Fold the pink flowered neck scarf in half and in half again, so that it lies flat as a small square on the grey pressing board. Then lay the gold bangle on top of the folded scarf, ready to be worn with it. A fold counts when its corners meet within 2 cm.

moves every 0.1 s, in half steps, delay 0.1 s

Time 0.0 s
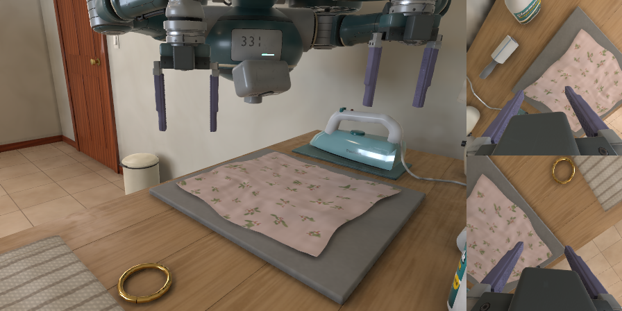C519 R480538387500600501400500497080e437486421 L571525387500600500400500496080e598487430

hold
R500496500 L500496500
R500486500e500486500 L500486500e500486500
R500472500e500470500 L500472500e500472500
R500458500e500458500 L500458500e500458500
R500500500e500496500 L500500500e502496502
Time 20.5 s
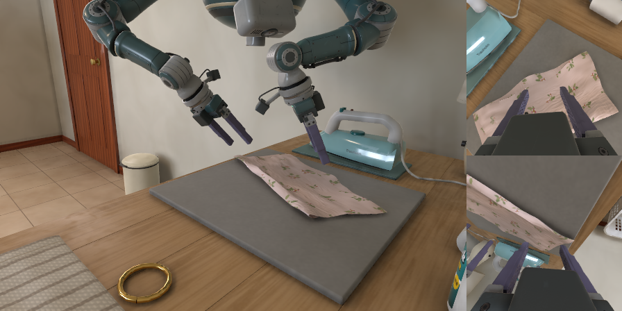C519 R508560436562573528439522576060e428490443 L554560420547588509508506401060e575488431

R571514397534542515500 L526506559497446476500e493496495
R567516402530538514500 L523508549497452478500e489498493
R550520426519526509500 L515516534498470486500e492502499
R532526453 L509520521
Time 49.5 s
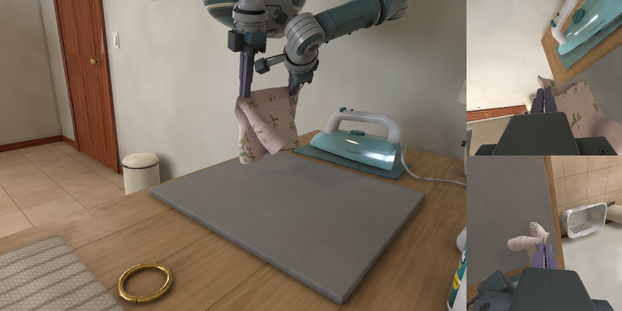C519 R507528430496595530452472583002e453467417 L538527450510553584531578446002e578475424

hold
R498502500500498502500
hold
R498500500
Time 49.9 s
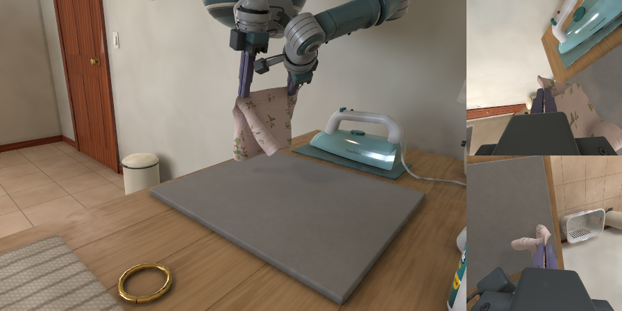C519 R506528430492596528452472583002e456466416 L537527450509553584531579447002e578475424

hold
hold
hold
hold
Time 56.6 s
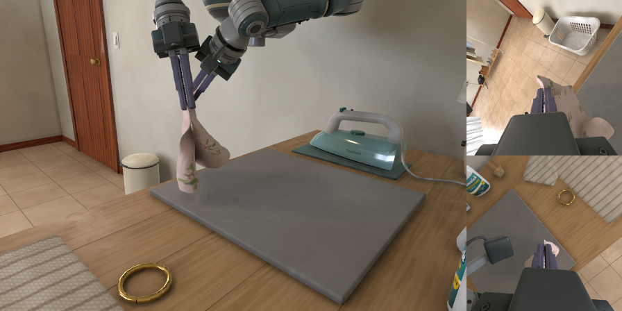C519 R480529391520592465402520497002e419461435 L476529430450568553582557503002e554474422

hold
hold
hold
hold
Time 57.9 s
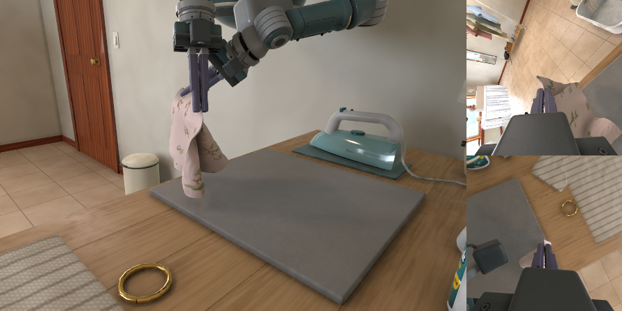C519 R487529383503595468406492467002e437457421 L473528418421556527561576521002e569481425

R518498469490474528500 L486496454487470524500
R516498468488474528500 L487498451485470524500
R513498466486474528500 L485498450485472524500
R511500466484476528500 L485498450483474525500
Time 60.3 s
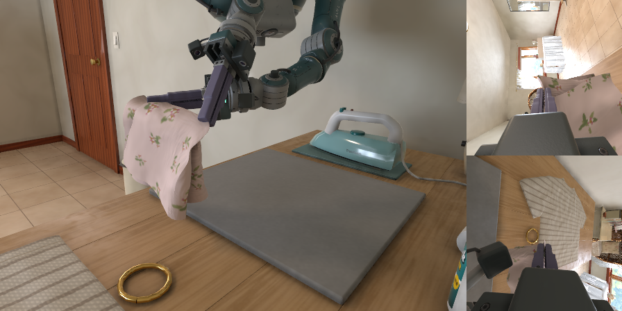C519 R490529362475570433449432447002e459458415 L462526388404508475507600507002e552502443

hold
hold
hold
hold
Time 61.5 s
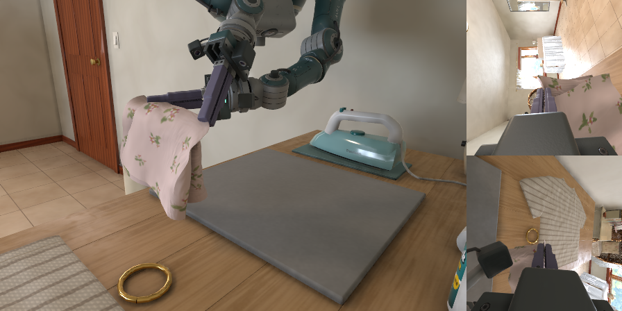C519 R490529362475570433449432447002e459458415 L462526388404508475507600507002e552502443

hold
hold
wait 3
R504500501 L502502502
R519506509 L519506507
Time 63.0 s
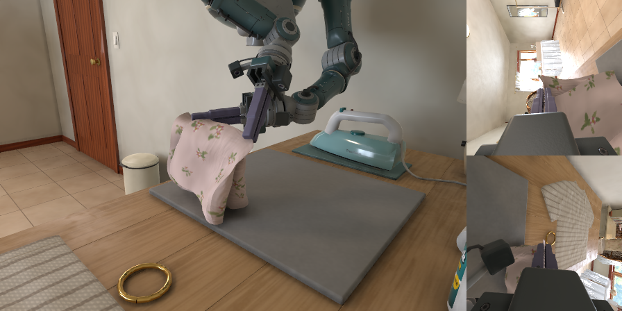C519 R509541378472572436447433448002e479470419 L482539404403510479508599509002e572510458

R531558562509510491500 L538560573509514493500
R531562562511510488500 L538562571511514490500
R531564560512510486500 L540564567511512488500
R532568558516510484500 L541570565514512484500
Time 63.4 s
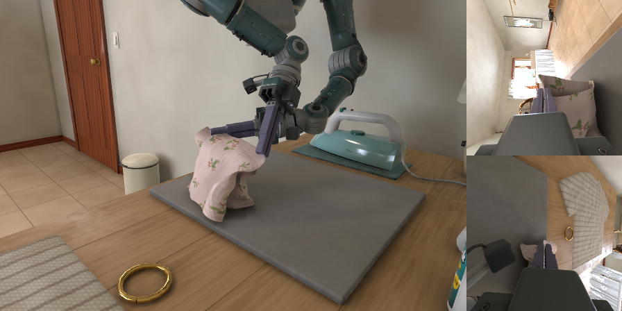C519 R515551389473577442441439448002e484476423 L489549417402515487514598513002e576510462

R536572558517508479500 L541574563517512479500
R540574553519506475500 L542576559521510477500
R541572549520502473500 L543574551521506475500
R535558538519502477500 L536562539517504479500
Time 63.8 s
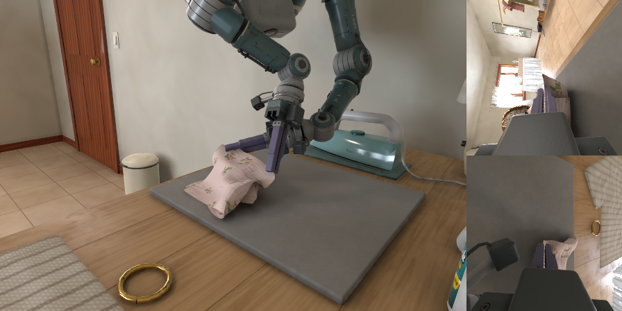C519 R523567401482587453429456445002e487485430 L499565430405531498529593523002e581510465

R526540525514500484500 L526542525512504484500
R514522512 L512520513507502493500
R505508503501498496500 L505508503
hold
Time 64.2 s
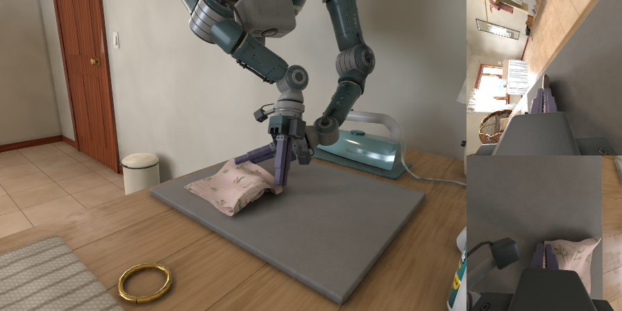C519 R527574405490591460425467443004e488488432 L503572435408539502538588529002e582509465

hold
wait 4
R500502498
hold
hold
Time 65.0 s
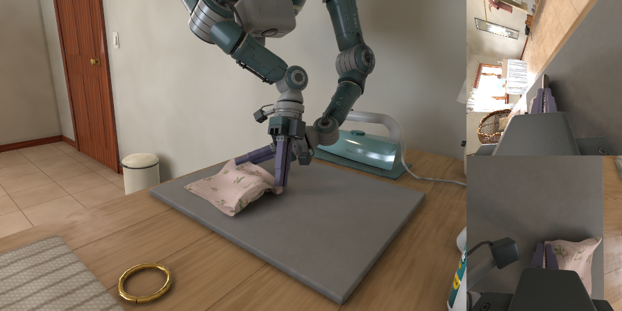C519 R527574405490591460425467443004e487488431 L503573435408539502538588529002e581509465

R500500500
hold
R506500499501500496500 L506500501504500497500
R518502500505498491500 L514500498505500495500
R530502498508496485500 L526500496509498491500
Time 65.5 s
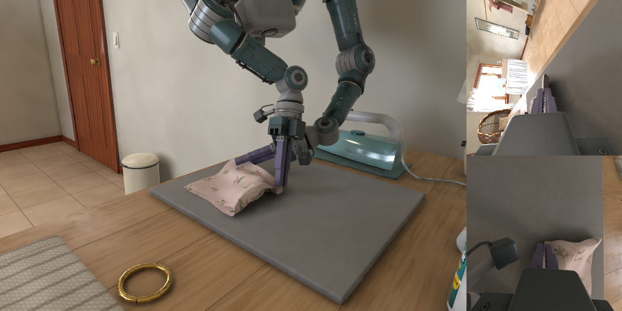C519 R528574405491592461425468443004e487488431 L504573435409540502539587531002e583509465

R542500500511492480500 L536502495512496486500
R547500506511492480500 L540502500514494484500
R550500511511492480500 L541500504514494484500
R543502516510492483500 L534500511513494488500
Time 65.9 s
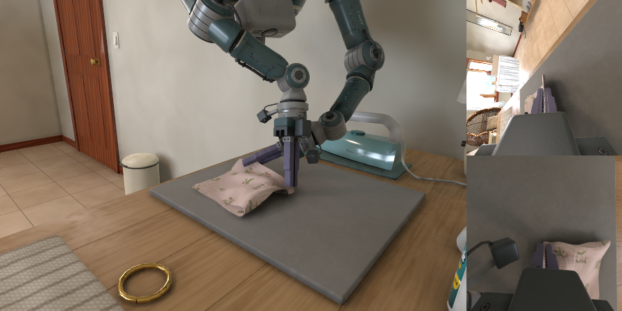C519 R536574406503595468424481438004e488487431 L510573434413549502546580538002e590505464

R532502516506494485500 L525500509509494491500
R520502511503496492500 L515500508
hold
L502498502
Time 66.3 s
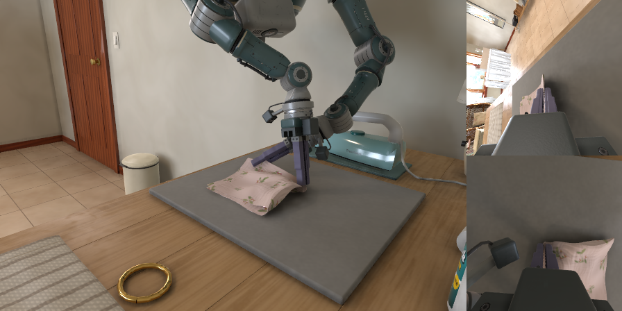C519 R541574408511595472424490435004e488488431 L514573436416554502549576543002e593504464

R500502500498498498500
hold
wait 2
R500502498498498498512 L502498500502500500514
hold
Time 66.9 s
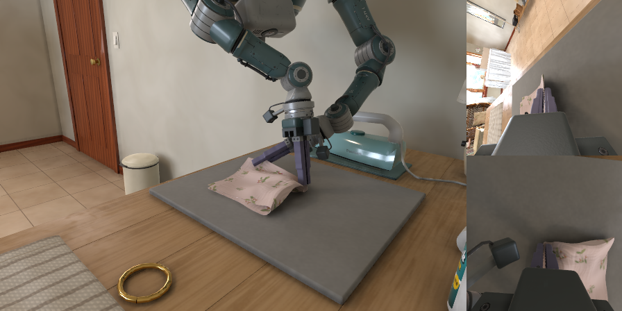C519 R542574408511595472425490435004e488488431 L515573436416554502549576543002e593504465

hold
L502498500500502500500
hold
hold
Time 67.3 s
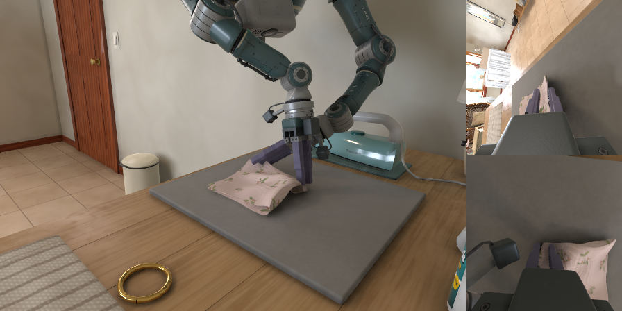C519 R542574408512595472425490435016e488488431 L515573436416554502549575543016e594503464

R500500500498500498512 L502498500500500500512
R505492505501498496500 L511490509
R512482513505496491500e480500489 L523482519502500498516
R510464511507496491500 L532464530505500493500
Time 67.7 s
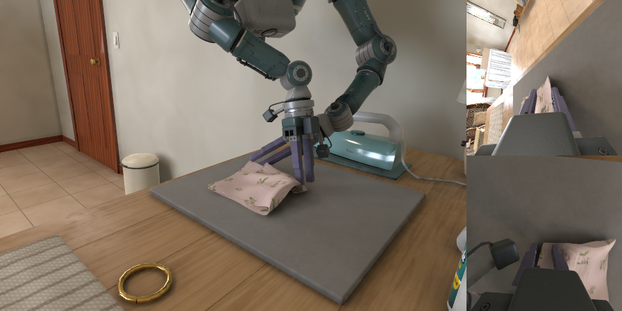C519 R543572409514596474425493434028e486487430 L516571437416554502550575543037e596502466

R502450502509498493500 L533446534507498491500
R491450493512500498500 L542438525510494484500
R483460490514500502472 L556440508511490478500
R464470485515500504500 L571446488511486474500
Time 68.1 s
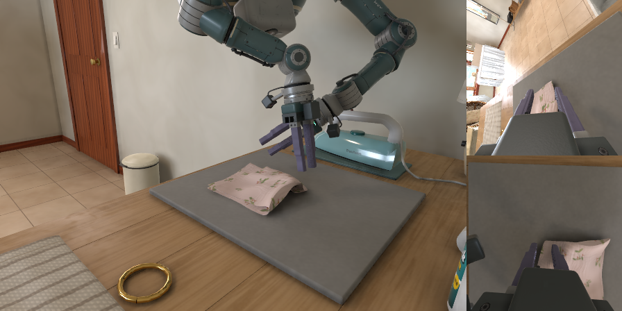C519 R542564409517597481425500433028e482484426 L523562442421561502554569548040e606494466

R443478482515500506500 L581450475511482474500
R427484480515500506500 L588458466513482474500
R423488482515500506500 L589466455512482472500
R421492487513498506500 L579480447512482470500
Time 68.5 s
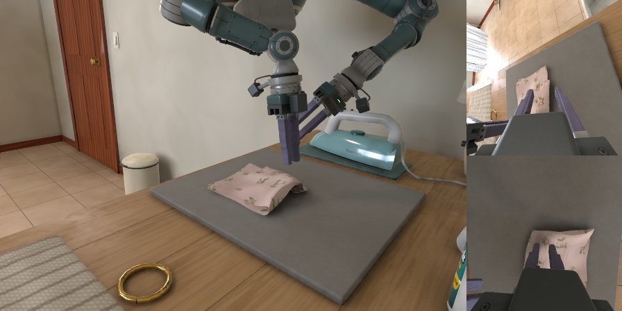C519 R531560406514599490426504433013e474480421 L539553436433574499560555559040e616479465

R424498492513498508500 L570490438510480470500
R426502494513498508500 L563498427510480470500
R433506495515496508500 L557500415510480472500
R435510497513496506500 L548502407511482474500
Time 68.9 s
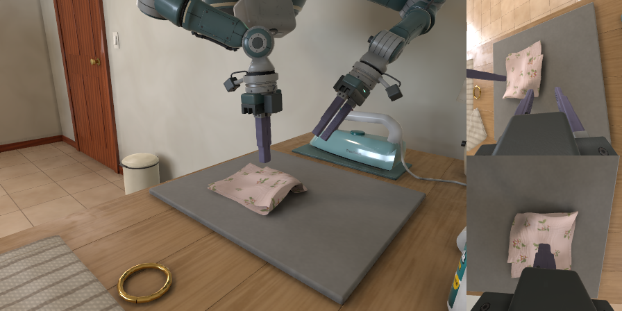C519 R516559405510600499426507433000e463478419 L553551423450586496561538570040e617474463

R439512498513496506500 L543504401511482474500
R441516500511498507500 L536504398509484475500
R447516499511498507500 L531504401507484477500
R456516500509498505500 L523504418505488481500
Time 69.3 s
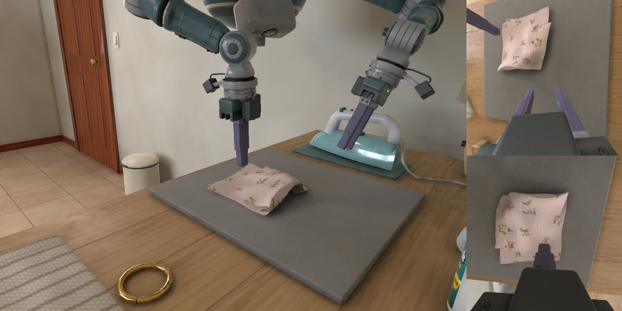C519 R503562404505599509428510432000e455478420 L561551402467594498556522580040e609478448

R468512500506498503500 L516506439504492485500
L509504466501496492500
R494502501
hold
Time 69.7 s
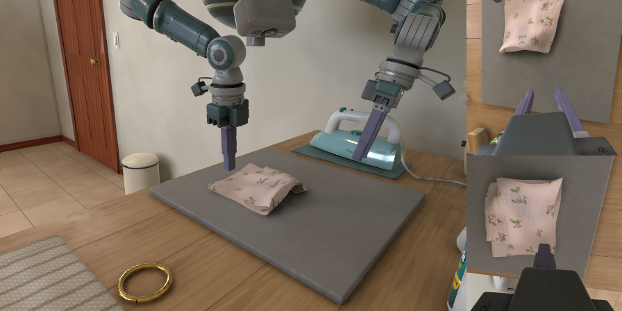C519 R499564405504599512428511431000e453478420 L564552393473596499555516582040e604479442

hold
hold
R503502522501492504500
R506506546499484510500
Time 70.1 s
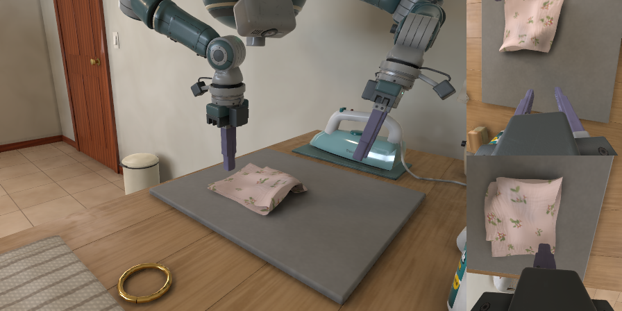C519 R499564405504599512428511431000e453478420 L564552393473596498555517582040e604479442

R510514569500478514500 L500500500
R511518577500474516500
R511524581502474516500
R511528581502476514500
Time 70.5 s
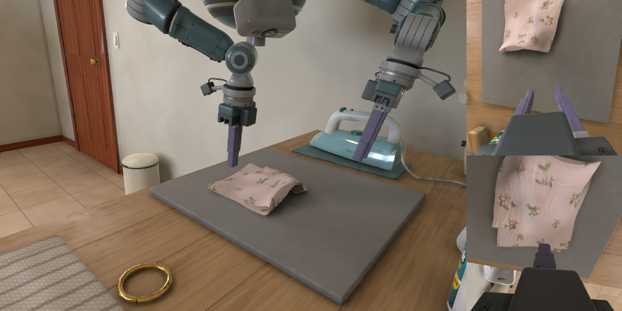C519 R501567420491599511441504420000e459480421 L564552393473596498555517582040e604479442

R511534577502478512500
R508540570499480510500
R506538546499486508500
R503532520
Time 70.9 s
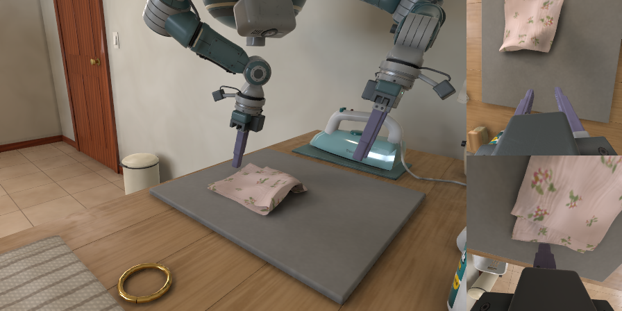C519 R503574433482598510452500413000e467486424 L564552393473596498555517582040e604479442

R500522502500498502500
R498514498
hold
R500504500
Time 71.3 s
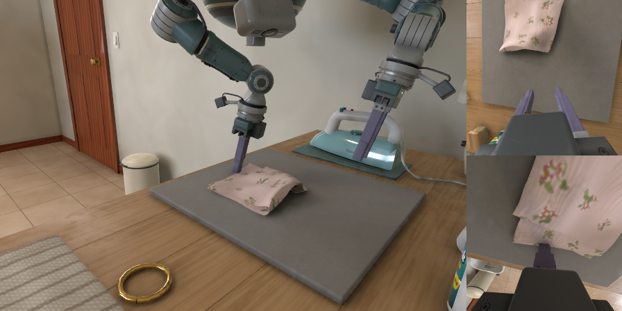C519 R503577433481598510452500412000e468488425 L564552393473596498554517582040e604479442

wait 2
R499504504
R499504508500502500500 L500500500
R498504512502504500500
R498504516502506500500
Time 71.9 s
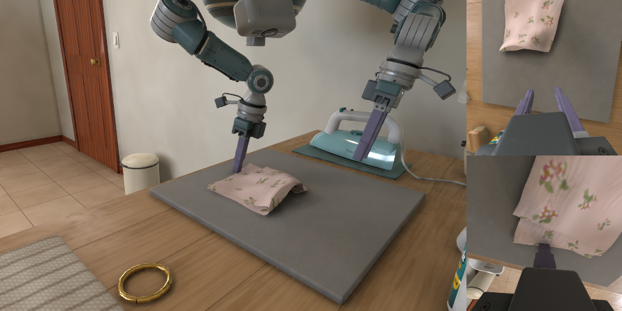C519 R503577434481598509452499413000e468488425 L564552393473596498554517582040e604479442

R497504519
R496504517502504500500
hold
hold
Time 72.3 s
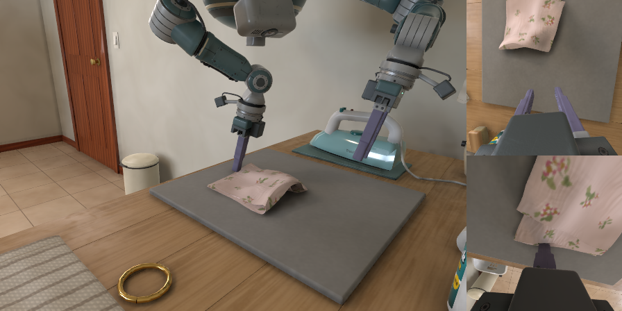C519 R503577436482598510449500414000e467488425 L564552393473596498555517582040e604479442

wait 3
R496492503
R495480497500502500500
R489472467500508500500
R481472438500514498500
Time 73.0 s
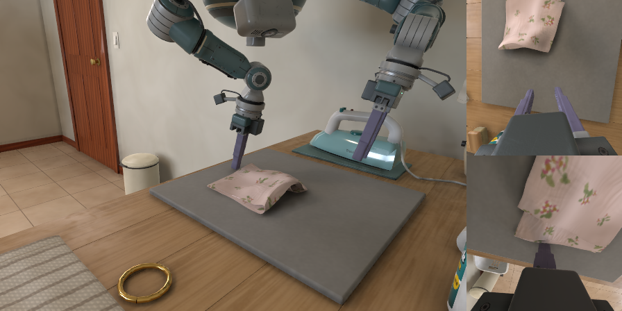C519 R502575436482598510449500414000e467487425 L563552393473596498555517582040e604479442

R475480419500516498500
R472492415497516496500
R474508415498516498500
R475520421498514498500
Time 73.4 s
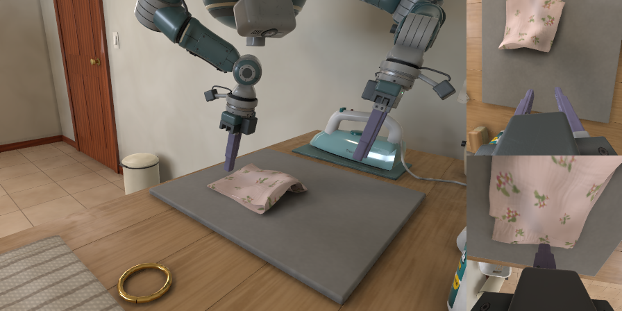C519 R497572420485598512440500420000e461483422 L564552393473596498554517582040e604479442

R482526446498510498500
R490526473498506498500
R497522492
R502514498
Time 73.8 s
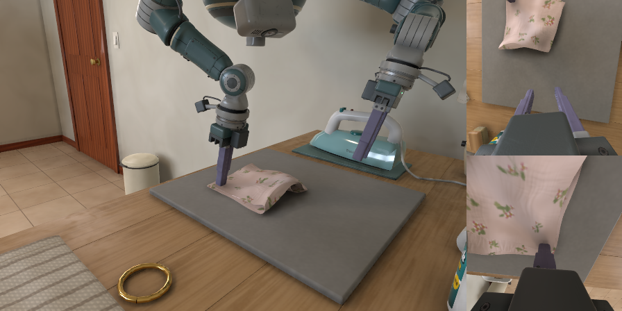C519 R494577411487598512435500424000e461484423 L563552393473596498554517582040e604479442

R502508498
hold
hold
R498506502500502500500
R495504507500506500500
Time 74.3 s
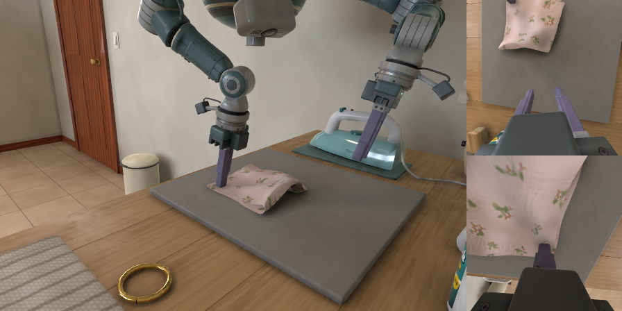C519 R494577411487598512434500424000e462485423 L563552393473596498554517582040e604479442

R491502509
R489504512498506500500
R488504514500506500500
R488504514500508500500
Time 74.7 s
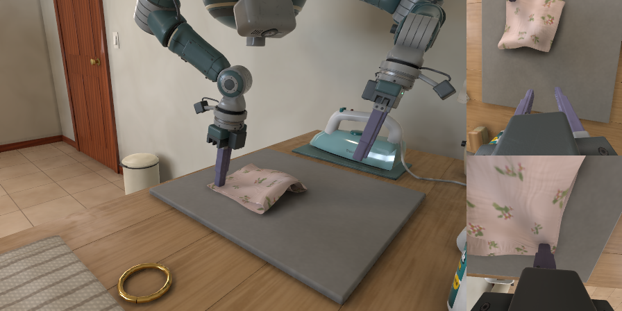C519 R493577412488599512431500427000e459484423 L564552393473596498555517582040e604479442

R488504514500508502500
R488504514500506502500
hold
hold
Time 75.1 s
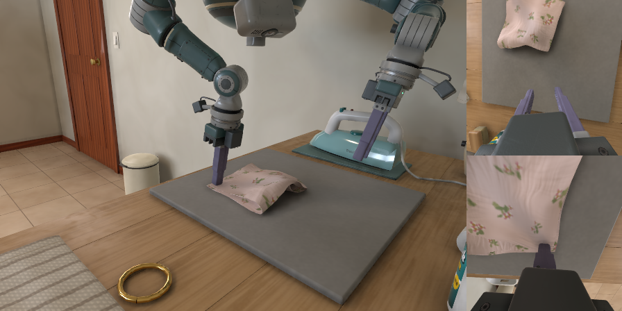C519 R492577414488599512428500430000e457484423 L564552393473596498555517582040e604479442

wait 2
L472506504500502500460
L444510506500506498500
L415518512501508496500
L407524513501508496500
